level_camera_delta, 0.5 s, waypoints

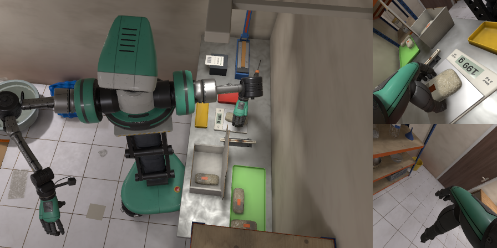R -505 1322 302, 0 100 0, 10 0 -99, 96, tips 15 -12 123, 21 106 124, 4 106 125, -13 107 122, -28 104 102. L 288 1639 947, 4 100 -3, 29 2 96, 72, tips 15 -3 125, 21 -90 126, 4 -90 125, -13 -90 121, -28 -92 108. Base. Camera 1687, 0 87 49, 100 0 0

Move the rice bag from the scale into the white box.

R500500500 L500504500500500500491t500496500i500503500m500506500r500507500l500506501 B500500500
